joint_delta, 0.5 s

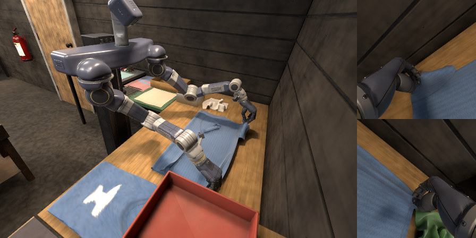R joints -50 47 71 88 -28 -65 -26, 592 -149 853, 7 0 -100, 100 0 7, 0, tips 16 45 122, 21 59 126, 4 56 125, -12 52 122, -27 53 109. L joints 37 55 -37 66 33 -73 -1, 656 343 916, 3 0 -100, -100 0 -3, 0, tips 17 -44 122, 21 -58 125, 4 -55 124, -12 -52 122, -27 -54 109. Torso joints 562. Base. Camera 634 -614 1469, -35 75 -55, 89 45 5

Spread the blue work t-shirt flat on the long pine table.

R457476512567516474500500t501511495i500488496m500497499r500501500l500501500 L570450498668500395516501t501489495i499511496m500503499r500500500l500500500 B500500500
